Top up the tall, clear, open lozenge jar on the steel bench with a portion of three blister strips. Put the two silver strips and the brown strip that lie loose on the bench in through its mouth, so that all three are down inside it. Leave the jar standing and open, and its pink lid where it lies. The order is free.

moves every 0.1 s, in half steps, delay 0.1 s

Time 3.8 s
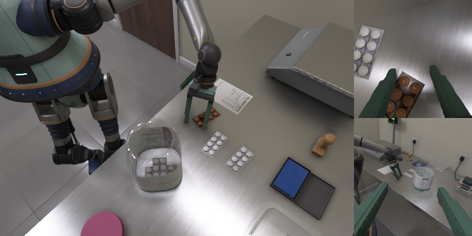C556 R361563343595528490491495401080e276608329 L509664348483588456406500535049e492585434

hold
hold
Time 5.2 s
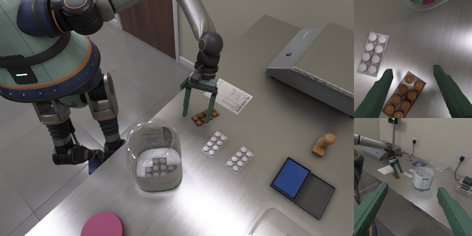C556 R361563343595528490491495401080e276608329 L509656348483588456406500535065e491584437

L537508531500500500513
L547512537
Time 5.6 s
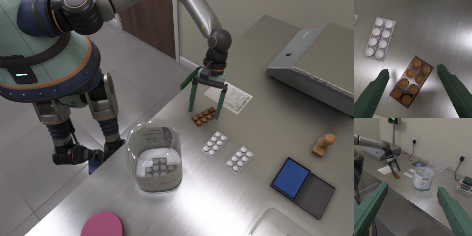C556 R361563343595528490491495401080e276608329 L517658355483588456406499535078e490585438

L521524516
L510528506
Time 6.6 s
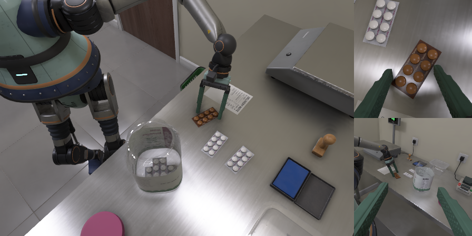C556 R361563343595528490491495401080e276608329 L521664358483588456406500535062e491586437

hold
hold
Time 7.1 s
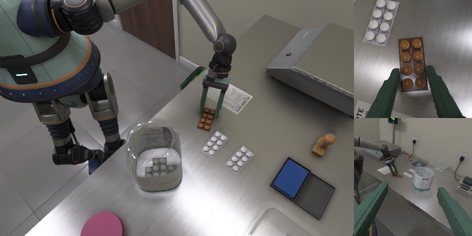C556 R361563343595528490491495401080e276608329 L521664358483588456406500535043e491586437

L489424487508526485490e498484501
L486412485511530481490e502486495
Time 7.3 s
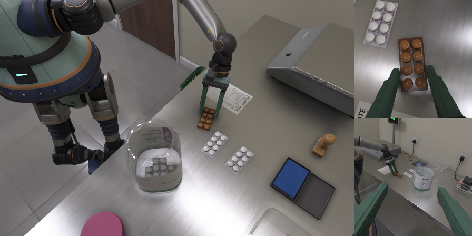C556 R361563343595528490491495401080e276608329 L521661357484589458408502539042e491585437

L487410482511532481500e505488488
L487412482512532483500
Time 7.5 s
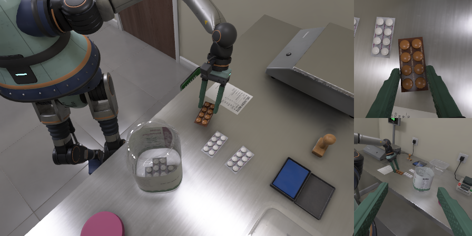C556 R361563343595528490491495401080e276608329 L519651355486592463413506549042e491584437

L486414480510532484500
L484412477509532482500
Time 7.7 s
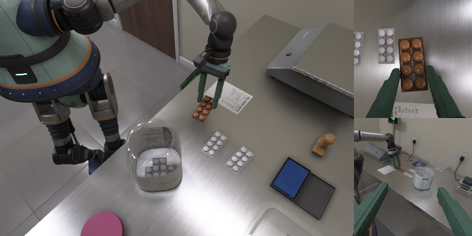C556 R361563343595528490491495401080e276608329 L518641353488594469420510560042e492582435

L483414475511532481500
L481416471512530483500
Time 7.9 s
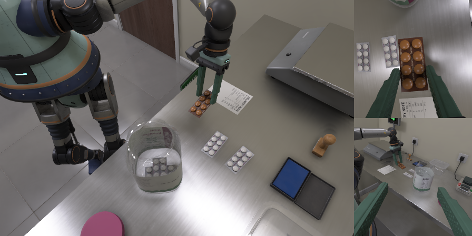C556 R361563343595528490491495401080e276608329 L516631351491596473429513570042e493581432

L480418470510530484500
L479420466509530482500e526524422
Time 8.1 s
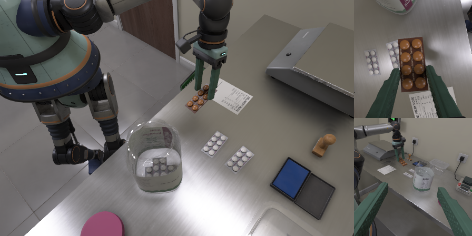C556 R361563343595528490491495401080e276608329 L514622348494598479439514578042e496581426

L478424464509530482500e524532408
L485448474507520488500e512514429
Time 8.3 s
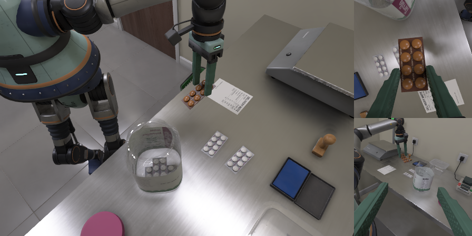C556 R361563343595528490491495401080e276608329 L512613344499598482450515585042e499584418

L491476487504510494500e504500462
L494488492503506496500e498494483
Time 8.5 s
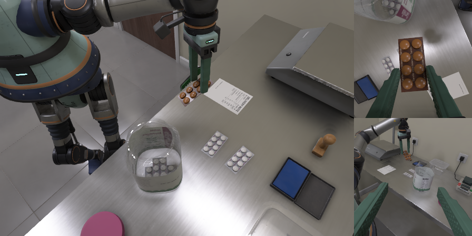C556 R361563343595528490491495401080e276608329 L510606341502599485458514589042e500586409

L496488491501506497500e497488490
L496488491501506497500e497484495
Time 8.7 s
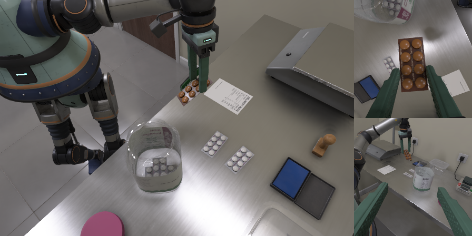C556 R361563343595528490491495401080e276608329 L509605340503599486460514591042e500585407

L496486491501504497500e497478495
L494486492501504497500e497476495
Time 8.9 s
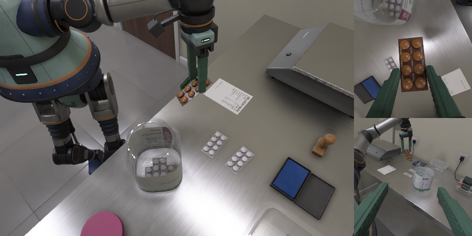C556 R361563343595528490491495401080e276608329 L509604339504599487462514592042e500584407

L493486490501506497500e496474497
L495486489501508497500e495468498
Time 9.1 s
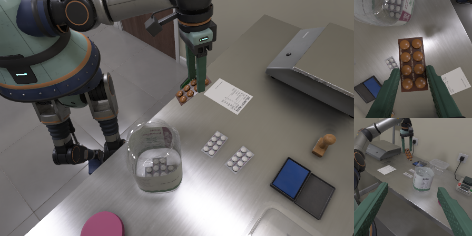C556 R361563343595528490491495401080e276608329 L508602338505599487464514592042e500581406

L495486489503506496500e493466499
L490482485502508495500e488450499
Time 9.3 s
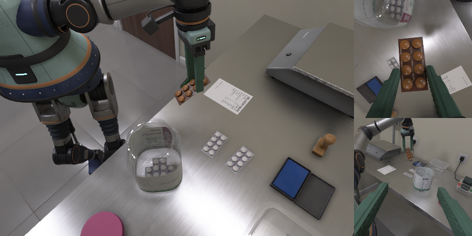C556 R361563343595528490491495401080e276608329 L507601337506599488467513593042e499577406

L478466469504518491500e470402493
L466452450508526485500e454378469
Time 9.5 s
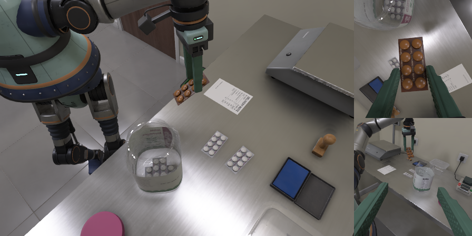C556 R361563343595528490491495401080e276608329 L506599335507599489470513594042e498572406

L458454434509530482500e448398445
L455464428507532483500
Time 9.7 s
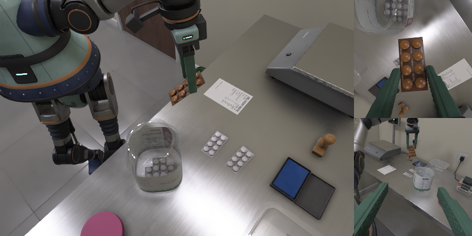C556 R361563343595528490491495401080e276608329 L503593330512599491480511597042e493558403

L454476425508532485500
L454490425510530484500
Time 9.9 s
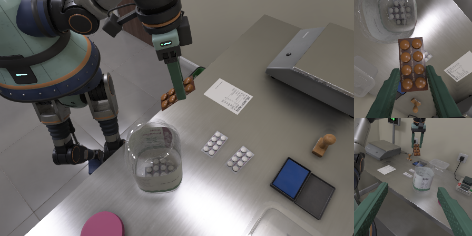C556 R361563343595528490491495401080e276608329 L498589322518598493492508599042e487549395

L454504425509530482500e464476427
L459510435506528486500
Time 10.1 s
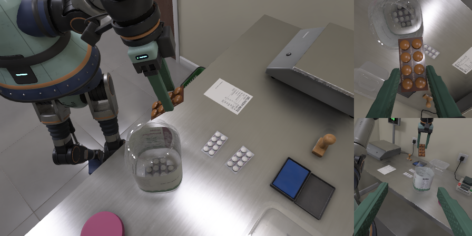C556 R361563343595528490491495401080e276608329 L493588314523597495504504600042e482544387

L478508464503516492500
L495502489
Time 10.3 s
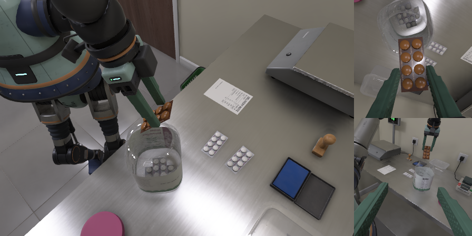C556 R361563343595528490491495401080e276608329 L488589306528596495516500599042e478542379

hold
hold
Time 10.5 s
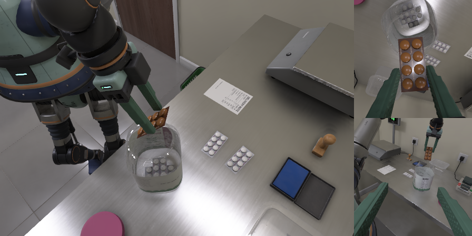C556 R361563343595528490491495401080e276608329 L487589305530595495518500598042e477542378

hold
hold
